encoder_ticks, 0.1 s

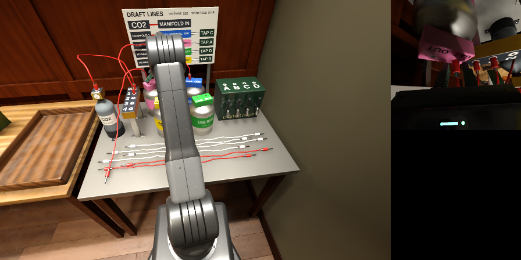R joints -10 56 37 42 71 -74, 782 219 236, 17 67 -72, -97 25 0, 26. Torso joints 403. Base. Head -2 45. Camera -86 -3 697, 70 -3 -71, -4 -100 0
1936,2687,2472,2524,2855,1203,26,403,0,0,2048,2020,2560

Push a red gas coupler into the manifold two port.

1939,2683,2473,2524,2859,1203,26,403,0,0,2048,2020,2560
